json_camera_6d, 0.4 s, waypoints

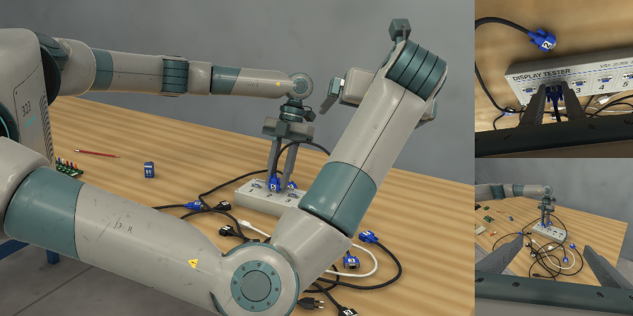R 214 -72 1089, -5 14 99, 97 23 1, 128. L 104 65 1694, -22 98 3, 83 20 -52, 33. Camera 780, -2 -92 -39
{"right": {"position": [0.214, -0.072, 1.089], "rotation": [0.223, -0.963, 0.151, 0.974, 0.228, 0.012], "gripper": 0.128}, "left": {"position": [0.104, 0.065, 1.694], "rotation": [0.509, 0.086, 0.857, 0.834, 0.199, -0.515], "gripper": 0.033}}

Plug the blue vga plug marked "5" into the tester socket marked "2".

{"right": {"position": [0.215, -0.073, 1.091], "rotation": [0.223, -0.963, 0.152, 0.974, 0.227, 0.012], "gripper": 0.128}, "left": {"position": [0.104, 0.062, 1.693], "rotation": [0.513, 0.078, 0.855, 0.834, 0.191, -0.518], "gripper": 0.023}}
